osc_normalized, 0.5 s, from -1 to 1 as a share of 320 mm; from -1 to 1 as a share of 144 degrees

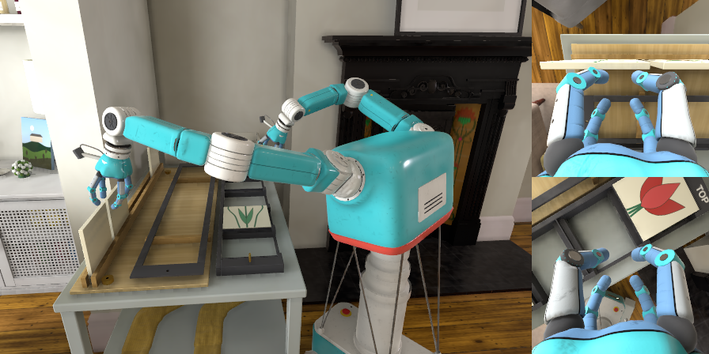R 554 71 153, 48 20 -85, -28 -89 -37, 42, tips 0 -27 123, 27 0 123, 0 28 123, -27 0 123. L 438 733 188, 18 24 -95, 97 11 21, 42, tips 0 28 124, 28 0 123, 0 -28 123, -28 0 124. Base. Camera -423 978 562, 68 -63 -36, -68 -73 0

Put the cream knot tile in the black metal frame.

[0.000, 0.000, 0.000, 0.000, 0.000, 0.000, 0.33, 0.000, 0.000, 0.000, 0.000, 0.000, 0.000, 0.000, 0.000, 0.000, 0.000, 0.000, 0.000, -0.007, 0.129, -0.008, -0.003, 0.000, 0.000, 0.33, 0.000, 0.000, 0.000, 0.000, 0.000, 0.000, 0.000, 0.000, 0.000, 0.000, 0.000, 0.000, 0.000, 0.000, 0.000]
